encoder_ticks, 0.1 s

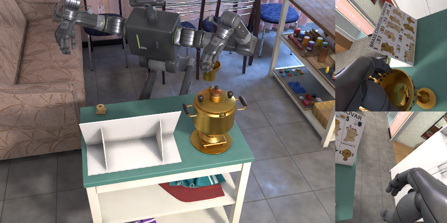R joints 138 42 -81 84 86 -96 42, 584 -224 1084, -1 1 -100, 100 -1 -1, 33, tips 15 23 124, 23 71 125, 6 71 126, -10 40 66, -21 39 59. L joints 137 79 -73 97 106 -99 0, 438 413 1044, -1 -1 -100, -90 44 0, 90, tips 15 10 124, 21 -95 126, 4 -95 125, -13 -92 121, -27 -89 109. Torso joints 115. Base. Camera 1915 694 1975, -74 -24 -63, -31 95 0
3621,2522,1131,3000,3027,956,2527,33,15,23,124,23,71,125,6,71,126,-10,40,66,-21,39,59,3609,2951,1215,3148,3256,922,2042,90,15,10,124,21,-95,126,4,-95,125,-13,-92,121,-27,-89,109,115,0,0,2048

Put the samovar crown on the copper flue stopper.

3622,2521,1131,2999,3028,955,2527,34,15,22,124,23,71,125,6,71,126,-10,40,66,-22,39,60,3654,2855,1198,3014,3176,892,2069,75,15,-15,128,20,-82,127,4,-86,125,-12,-89,122,-28,-91,108,115,0,0,2048
